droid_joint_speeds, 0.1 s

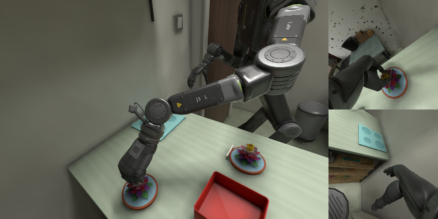R joints -3 12 -39 130 -3 -84 17, 294 -31 92, 0 0 -100, 91 42 0, 96, tips 15 -12 123, 21 106 124, 4 106 125, -13 107 122, -28 104 102. L joints 43 59 -49 56 39 -51 63, 516 638 85, 8 -2 -100, -56 -83 -3, 6, tips 16 -32 124, 15 -61 126, 7 -45 63, -10 -43 55, -22 -42 50. Torso joints 396. Base. Camera 350 896 492, 17 -83 -53, -98 -14 -10

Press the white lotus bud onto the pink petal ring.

[0.00, 0.00, 0.00, 0.00, 0.00, 0.00, 0.00, 0.00, 0.000, 0.000, 0.000, 0.000, 0.000, 0.000, 0.000, 0.000, 0.000, 0.000, 0.000, 0.000, 0.000, 0.000, 0.000, 0.01, 0.03, 0.01, 0.05, 0.01, -0.05, 0.00, 1.00, 0.000, 0.070, 0.010, -0.010, -0.070, 0.020, 0.000, 0.000, 0.000, 0.000, 0.000, 0.000, 0.000, 0.000, 0.000, 0.000, 0.000, 0.000, 0.00]
